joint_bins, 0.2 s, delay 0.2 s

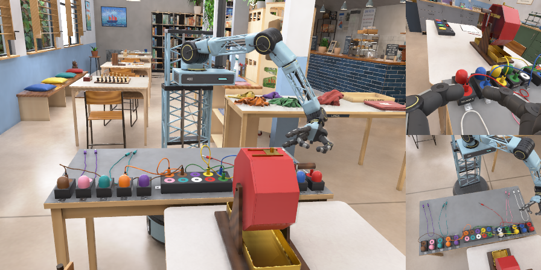R joints -31 75 15 75 78 -77 46, 853 341 139, 75 -57 -32, -56 -82 15, 29, tips 0 -27 157, 30 119 161, 0 25 160, -30 121 160. Torso joints 641. Base. Camera 1984 -549 614, -91 29 -31, 30 95 4

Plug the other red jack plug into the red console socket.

143 112 131 160 111 156 135 49 128 128 128 128 128 128 128 128 128 128 128 128 128 128 128 128
